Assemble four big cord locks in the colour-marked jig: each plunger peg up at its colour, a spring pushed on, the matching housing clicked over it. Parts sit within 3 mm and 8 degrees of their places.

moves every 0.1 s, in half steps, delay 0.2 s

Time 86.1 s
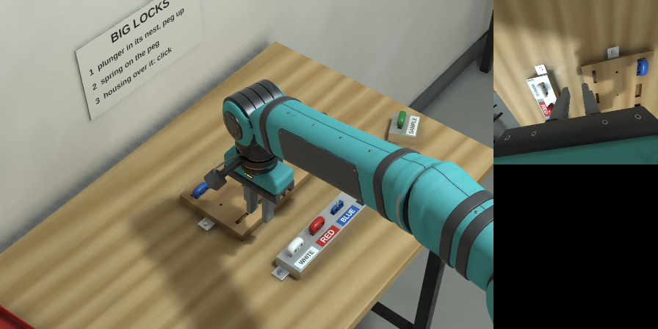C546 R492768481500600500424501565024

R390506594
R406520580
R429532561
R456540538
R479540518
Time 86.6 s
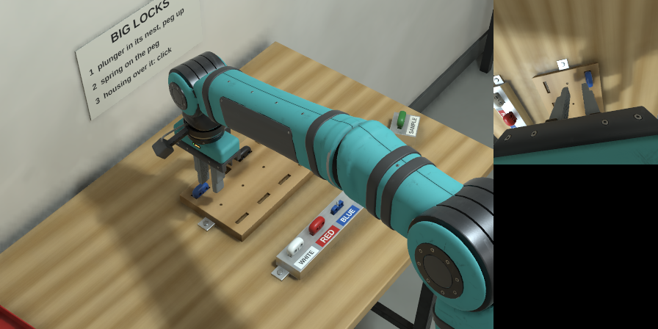C546 R472771498501600500424501565024

R494534507
R500528500
hold
hold
hold
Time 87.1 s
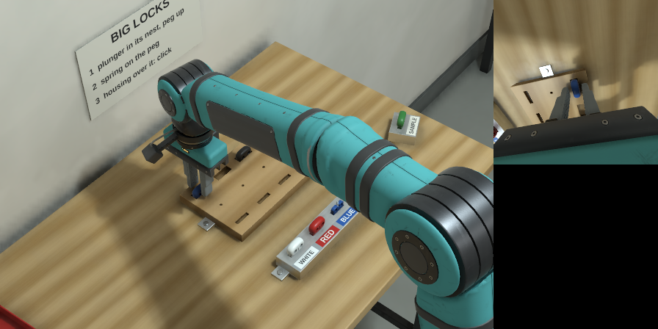C546 R469777501500600500424500565024

hold
R502498499500500500476
hold
hold
hold
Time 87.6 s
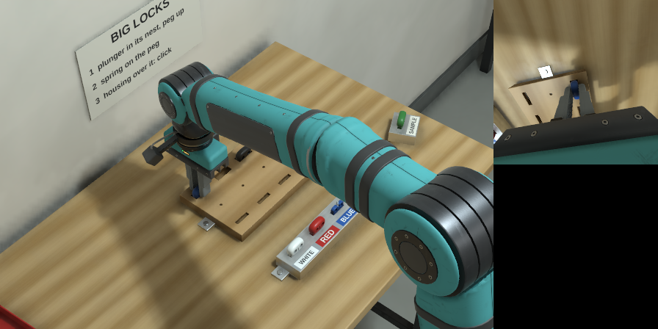C546 R469778501500600500424500565012

hold
R502490499
R502480499
R502464499
R504452499
R519442495
R541440489
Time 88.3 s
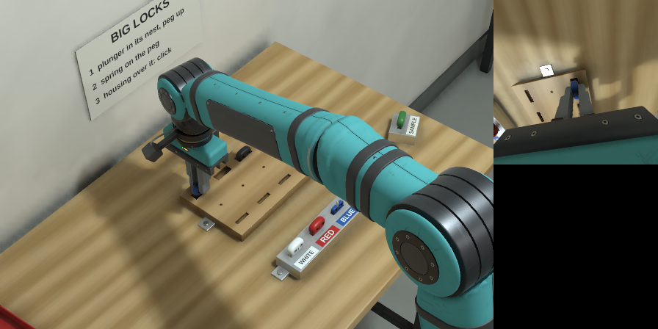C546 R469774501500600500424500565012

R577450482
R606464476
R630482471
R640490469
R644496468
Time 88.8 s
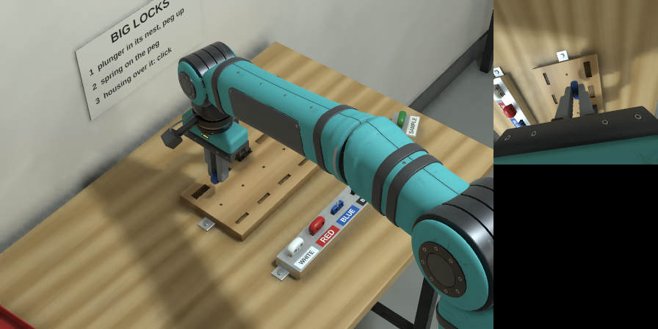C546 R483766498500600500424500565012

R646498467
R646498467
R644498468
R638500468
R628504472
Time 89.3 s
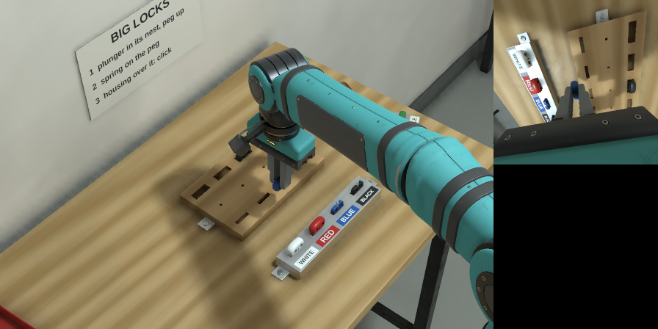C546 R511765492499600500424500565012

R601512478
R570516483
R539514490
hold
R508502497
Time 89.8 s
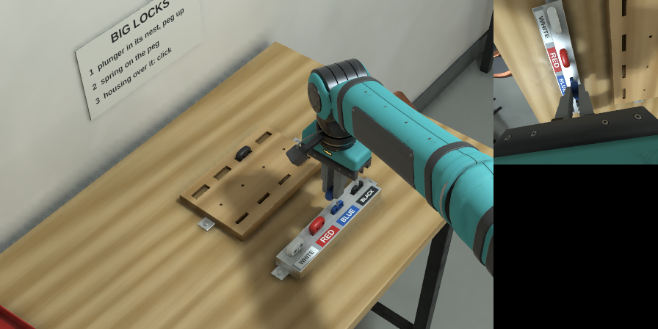C546 R529768488500600500424500565012

hold
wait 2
R501504497
R501512497
R501518497
R499520498
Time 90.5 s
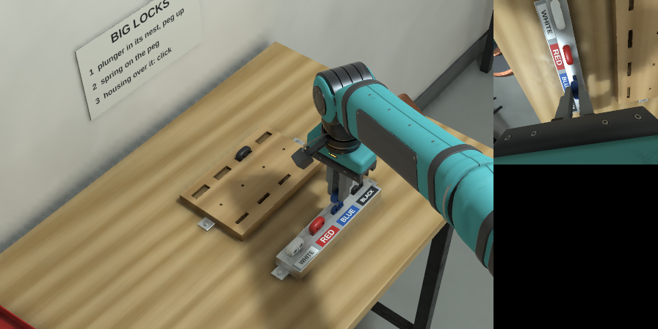C546 R530769488500600500424500565012

R499520498
R499520498
R502518499
R502516499
hold
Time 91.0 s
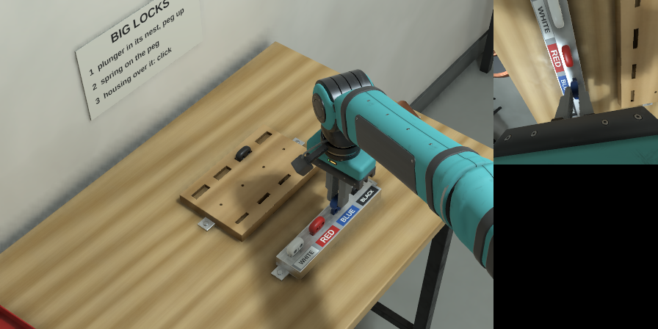C546 R530773488500600500424500565012

hold
R499500498
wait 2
R499506498
R501514497
R501520497
R501524497
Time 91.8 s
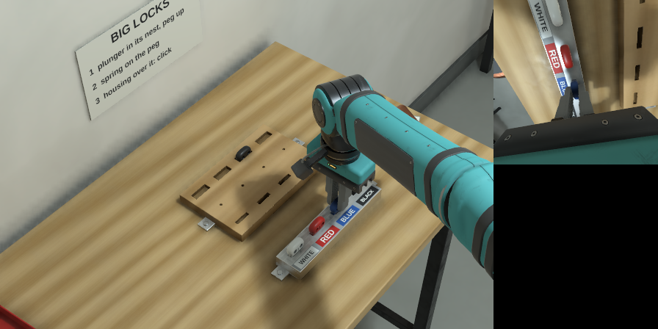C546 R530775488500600500424500565012

hold
hold
R501514497
R501506497
R501496497
R501490497
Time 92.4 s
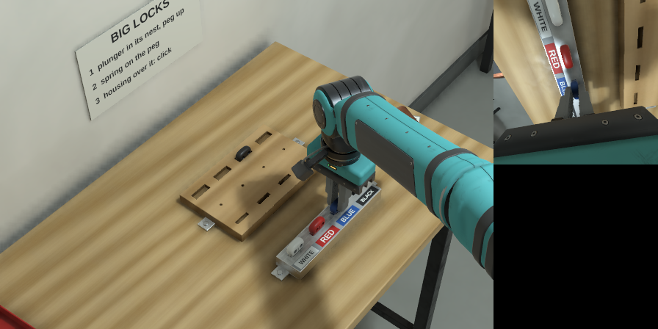C546 R530775488500600500424500565012

R501488497
hold
hold
hold
hold
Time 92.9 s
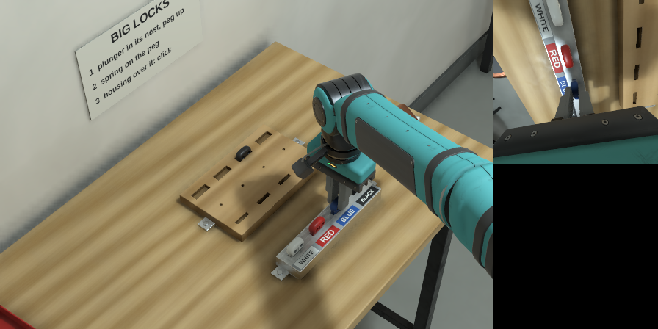C546 R530774488500600500424500565012

R499500498
R499504498
R499506498
R499506498500500500512
hold
R502500499
R502498499
